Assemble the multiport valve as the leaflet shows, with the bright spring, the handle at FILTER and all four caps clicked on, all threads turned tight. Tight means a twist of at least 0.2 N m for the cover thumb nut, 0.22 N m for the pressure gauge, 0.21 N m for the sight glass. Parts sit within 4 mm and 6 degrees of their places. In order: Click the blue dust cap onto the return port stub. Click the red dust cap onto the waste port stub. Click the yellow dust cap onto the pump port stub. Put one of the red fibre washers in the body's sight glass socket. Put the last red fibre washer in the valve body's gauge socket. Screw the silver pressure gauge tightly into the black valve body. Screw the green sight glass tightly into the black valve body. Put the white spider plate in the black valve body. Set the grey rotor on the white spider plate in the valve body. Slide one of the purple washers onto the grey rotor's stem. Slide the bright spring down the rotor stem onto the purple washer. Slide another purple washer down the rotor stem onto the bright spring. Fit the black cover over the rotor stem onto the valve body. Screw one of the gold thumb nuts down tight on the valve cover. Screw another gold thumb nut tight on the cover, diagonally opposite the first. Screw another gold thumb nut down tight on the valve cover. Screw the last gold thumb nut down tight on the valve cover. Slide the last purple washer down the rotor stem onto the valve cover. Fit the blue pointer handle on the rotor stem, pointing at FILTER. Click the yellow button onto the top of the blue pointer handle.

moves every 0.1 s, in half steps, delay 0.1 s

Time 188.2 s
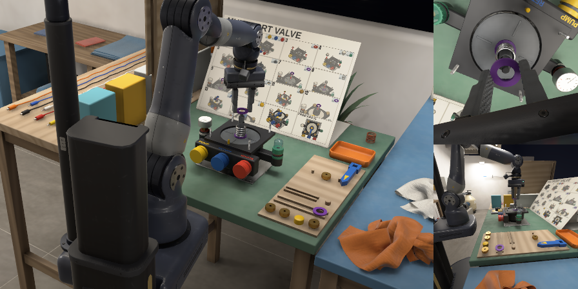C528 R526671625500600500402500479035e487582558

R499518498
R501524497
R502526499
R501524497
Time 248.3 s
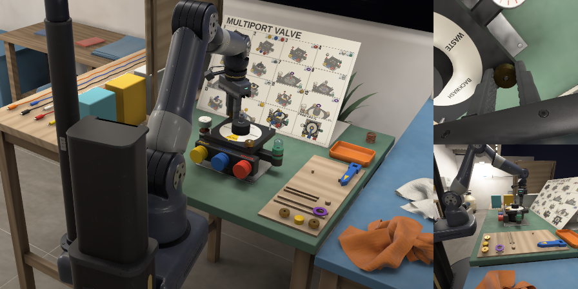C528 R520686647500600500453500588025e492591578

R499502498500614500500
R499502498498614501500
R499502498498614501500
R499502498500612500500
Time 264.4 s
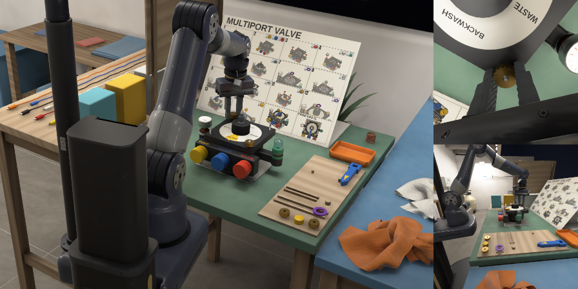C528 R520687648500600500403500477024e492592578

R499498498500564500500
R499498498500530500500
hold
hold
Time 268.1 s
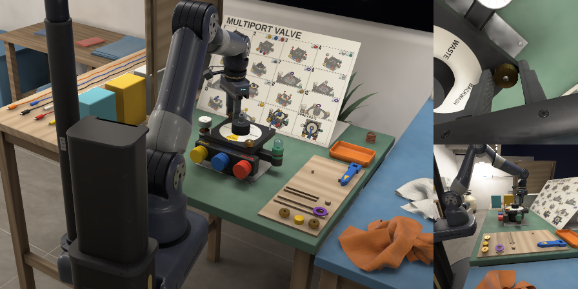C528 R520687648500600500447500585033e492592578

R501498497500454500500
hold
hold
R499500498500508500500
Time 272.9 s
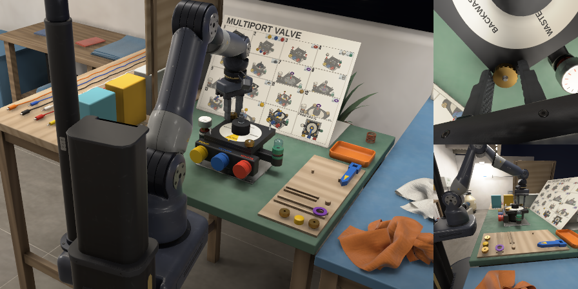C528 R520687647500600500427500431033e492592578

R499500498500396500500
R499500498500394500500
R500500500500394500500
R499498498500396500500
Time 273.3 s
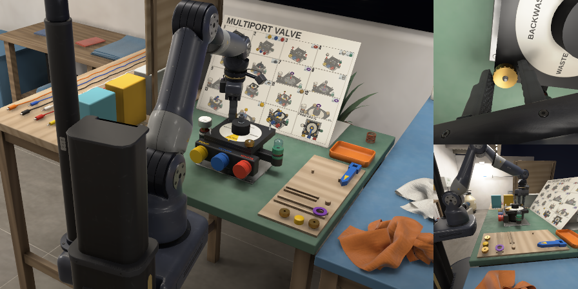C528 R520688647500600499498499400033e492592578

R499498498501396502500
R501498497501396502500
R501500497500396500500
R499498498502394499500
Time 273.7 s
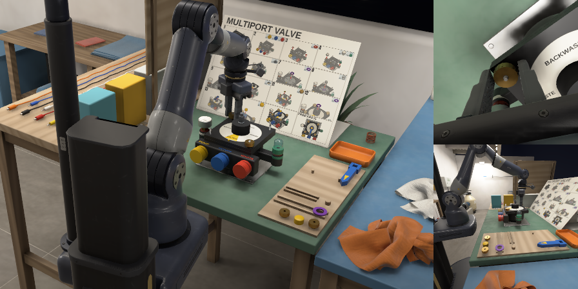C528 R520687647500600500569500428033e492592578

R499498498500394500500
R501498497500396500500
R500500500500398500500
R500500500500410500500
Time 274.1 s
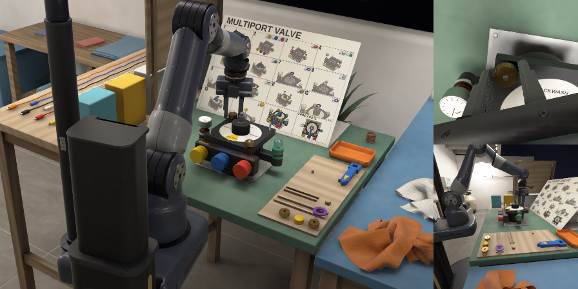C528 R520687647500600500600500500033e492592578

R499500498500426500467
R501498497500456500500
hold
hold
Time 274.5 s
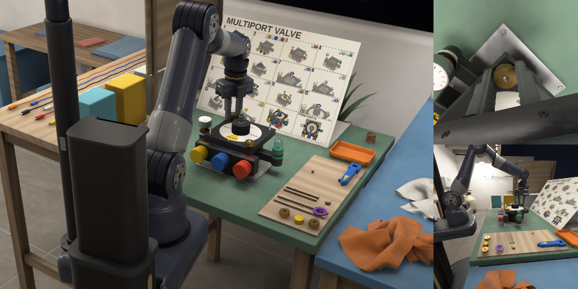C528 R520688648500600500586500551026e492592578

R499498498500508500500
R499498498500544500500
R499498498500584500500
R499498498500602500500
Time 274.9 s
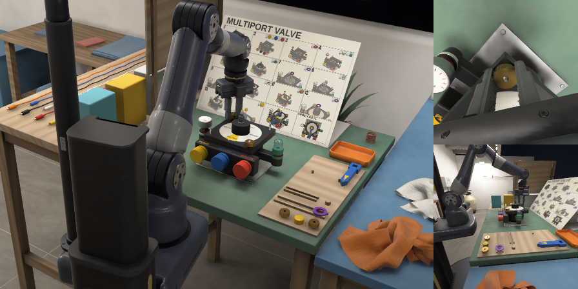C528 R520688648500600500592500539025e492592579

R499498498500604500500
R499498498500606500500
R499498498500606500500
R499498498500606500500
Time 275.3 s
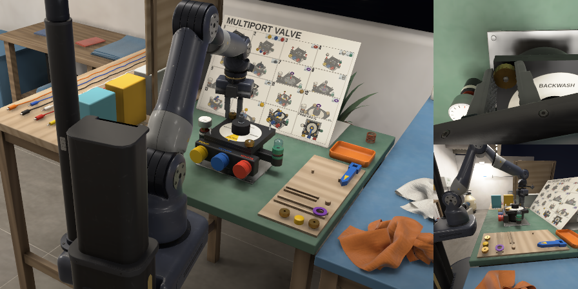C528 R520688648500600500593500463025e492592579

R499498498500604500500
R499498498500604500500
R499498498500604500500
R499498498500606500500
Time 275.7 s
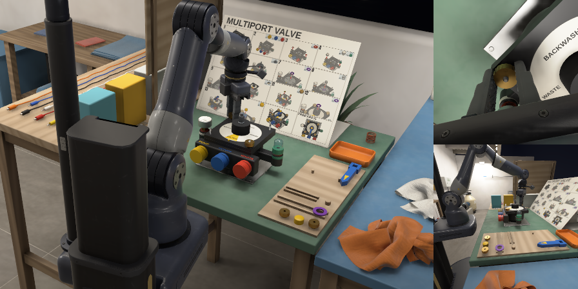C528 R521688648500600500540500408025e492592578

R499498498500606500500
R499498498500606500500
R499498498500606500500
R499498498500606500500
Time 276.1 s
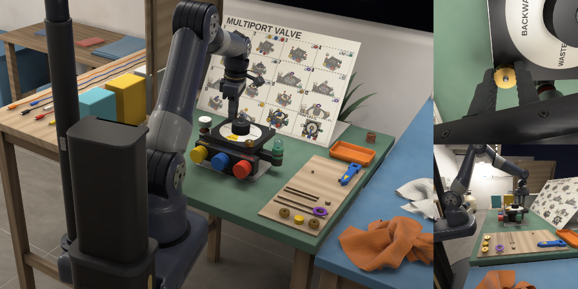C528 R520688648500600500462500407024e492592578

R501498497500604500500
R501498497500596500500
R501498497500580500500
R499498498500548500500
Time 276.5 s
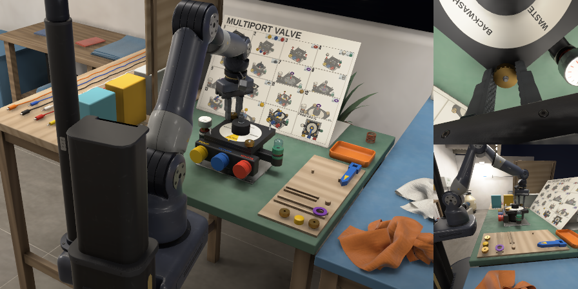C528 R520688648500600500410500457027e492592578

hold
R499498498500504500500
hold
R499498498500504500500
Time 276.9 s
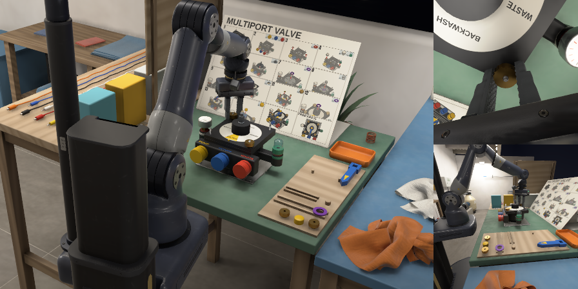C528 R520688648500600500403500477025e492592578

R499498498500522500500
R499498498500540500500
R501498497500544500500
R501498497500538500500
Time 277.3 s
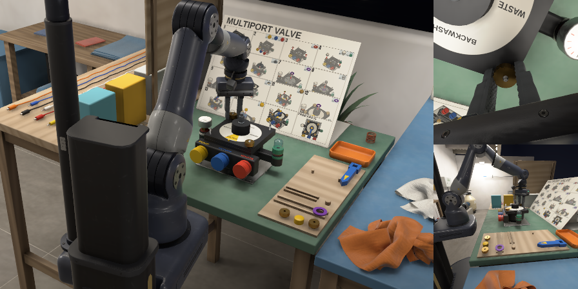C528 R520688648500600500400500492025e492592578

R499498498500524500500
R499498498
hold
hold
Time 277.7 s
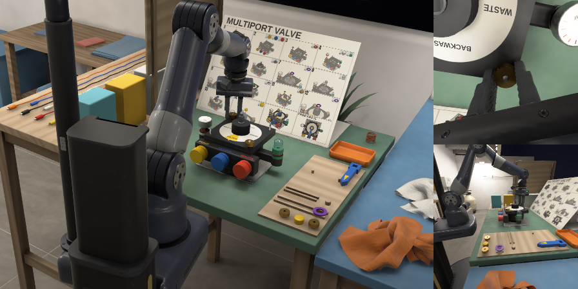C528 R520688648500600500400500508025e492592578

R499498498500504500511
hold
hold
hold
R501494497
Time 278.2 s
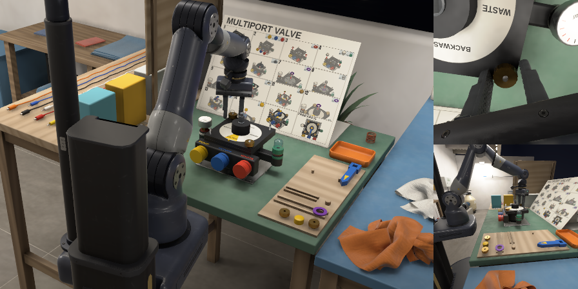C528 R520688648500600500400500509036e492592578

R501484497
R501472497500498500500
R499462498
R500464500500498500500
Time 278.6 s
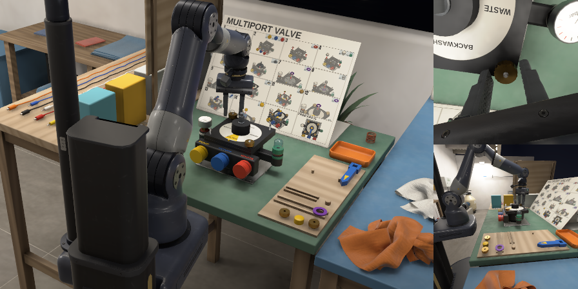C528 R520684647500600500400500509036e491591577

R500474500
R501486497
hold
R499498498
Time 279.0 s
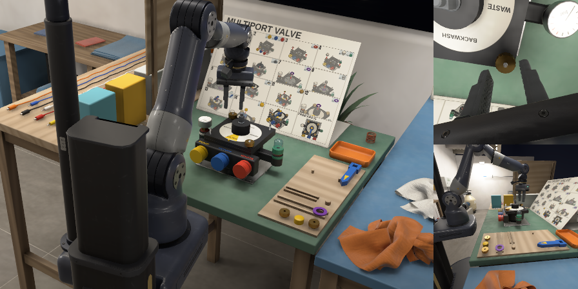C528 R520679648500600500400500508036e491590575

hold
hold
R502482499500496500507
R505462496500492500500
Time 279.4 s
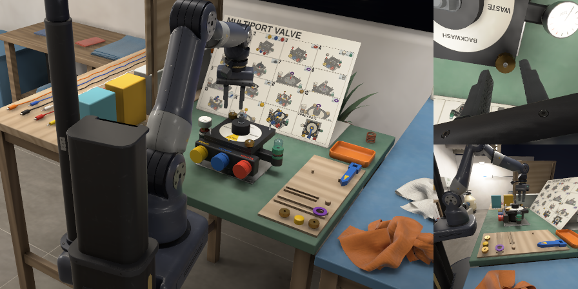C528 R520678647500600500400500508037e491590575

R512436481500480500500
R520422461500464500500
R531444427500448500500
R540482400500438500500
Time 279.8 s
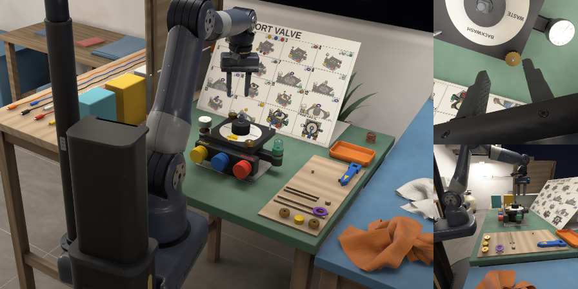C528 R524665642500600500401500487043e490587570

R542514389500438500500
R538536390500442500500
R536546391500442500500
R537546393500442500500
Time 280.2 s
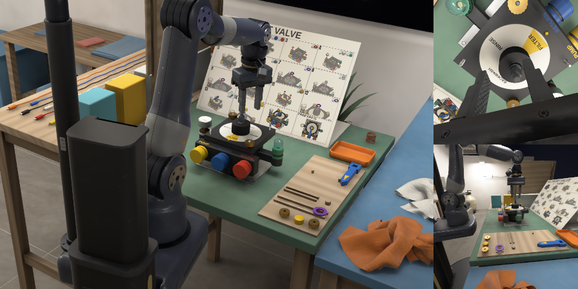C528 R532669618500600501417500445043e487581555

R538548390497442499500
R539548392497444499500
R539548392500444500500
R539548392500444500500
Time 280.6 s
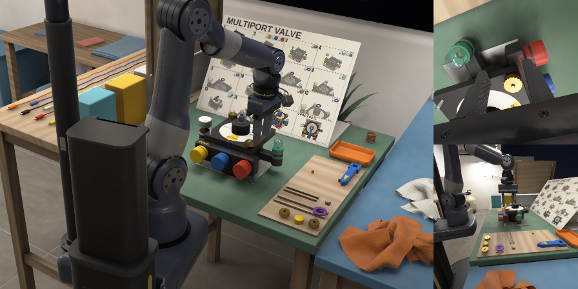C528 R540680594499600500447500415043e487579546

R538548390499442498500
R537546393499444498500
R538546396497446499500
R536542406497450499500
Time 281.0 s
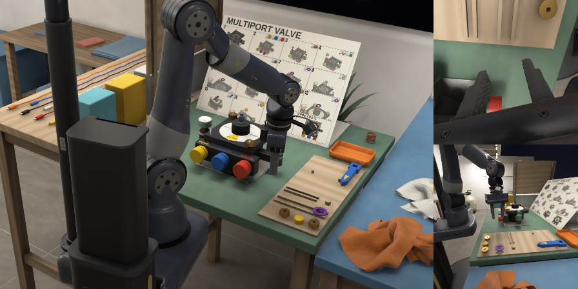C528 R547691571499600501487501401043e489579542

R529536421499458498500
R521528437499466498500
R516518458497476499500
R510510475497486499500
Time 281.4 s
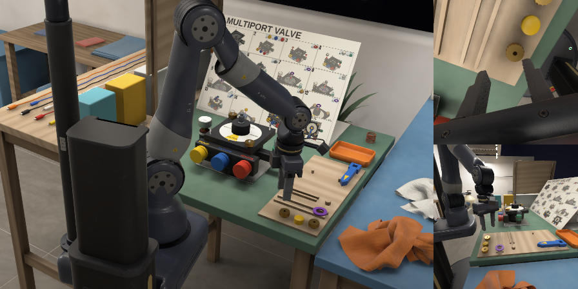C528 R552698555500600501517501401043e495580539

R504504488
R500502496
hold
hold
